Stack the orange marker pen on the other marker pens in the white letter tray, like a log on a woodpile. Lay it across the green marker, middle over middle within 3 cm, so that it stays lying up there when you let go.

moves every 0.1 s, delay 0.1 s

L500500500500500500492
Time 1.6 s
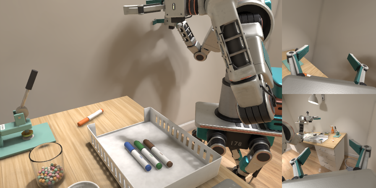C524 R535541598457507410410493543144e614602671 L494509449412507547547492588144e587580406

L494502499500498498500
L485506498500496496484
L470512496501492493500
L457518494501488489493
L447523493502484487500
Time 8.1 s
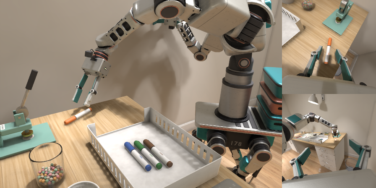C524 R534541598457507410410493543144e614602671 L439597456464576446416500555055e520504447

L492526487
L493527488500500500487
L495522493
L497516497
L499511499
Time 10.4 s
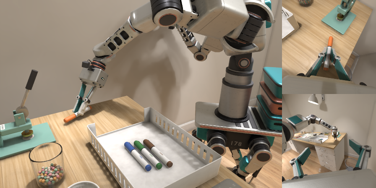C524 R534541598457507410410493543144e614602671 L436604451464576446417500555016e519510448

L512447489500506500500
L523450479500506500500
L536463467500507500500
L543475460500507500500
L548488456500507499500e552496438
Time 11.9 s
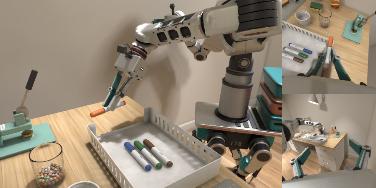C524 R535541598457507410410493543144e614602671 L472583418452576457433499574016e568511397

L521500481500503500500
L524500479499503500500
L526500477500503499500
L532502471500505499500
L540502463500506499500
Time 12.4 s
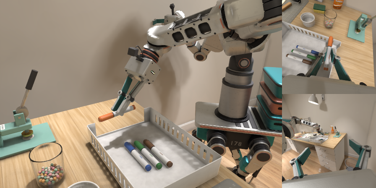C524 R534541598457507410410493543144e614602671 L482583410449576459436500577016e580504395

L547507458500507500500
L549513457501507500500
L542525463501507500500
L533533472501506499500
L521533483500505499500
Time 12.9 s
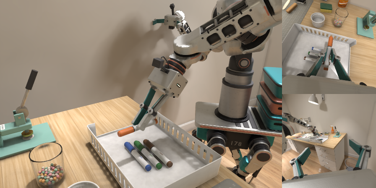C524 R535541598457507410410493543144e614602671 L499588393445576465445499583016e600490398

L511528491
L504517496
L501509499
hold
hold
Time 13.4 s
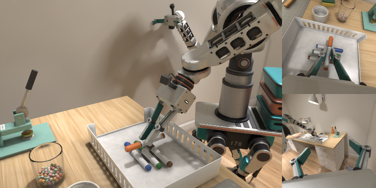C524 R534541598457507410410493543144e614602671 L503597390444576466448500585016e603494396

hold
L501506499
L503511499500501500500
L503515498
L502515499
L501511499
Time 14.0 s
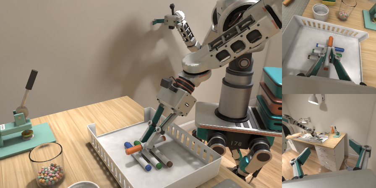C524 R534541598457507410410493543144e614602671 L503600390444576467448500586016e602496395

L501507500
hold
hold
hold
L500501500500500500524
hold
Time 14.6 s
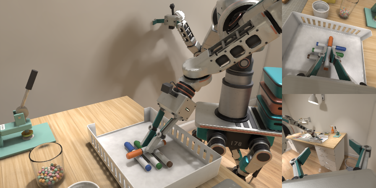C524 R534541598457507410410493543144e614602671 L504603390444576467448500586016e602498394

hold
hold
hold
hold
L500498500500500500515
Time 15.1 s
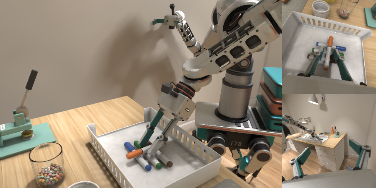C524 R534541598457507410410493543144e614602671 L504603390444576467448500586040e602498394

L501490501
L502479501500500500520e506482507
L505463503e513470513
L509451505499500500524e519460520
L516445510e526454526
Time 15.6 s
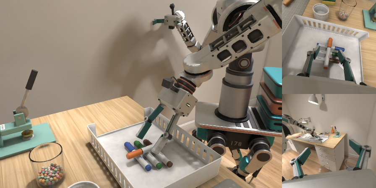C524 R534541598457507410410493543144e614602671 L504598390444576467448500586073e603493396

L521444514500500500523e530452531
L522452515
L519463512e528472524
L512479508e519486514
L506490504
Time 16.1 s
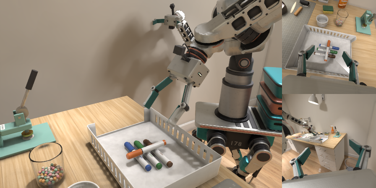C524 R535541598457507410410493543144e614602671 L512577395444576466448500585110e615476407

hold
hold
hold
hold
hold
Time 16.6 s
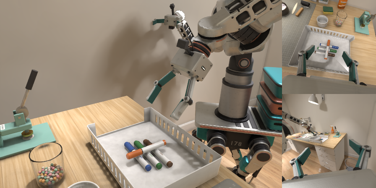C524 R534541598457507410410493543144e614602671 L513574396444576466448500586110e618475409

hold
hold
hold
hold
hold
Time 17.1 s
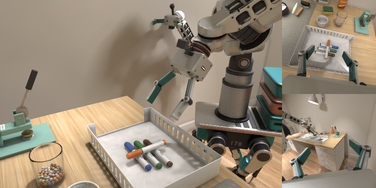C524 R534541598457507410410493543144e614602671 L513574396444576466448500585110e618475409

done
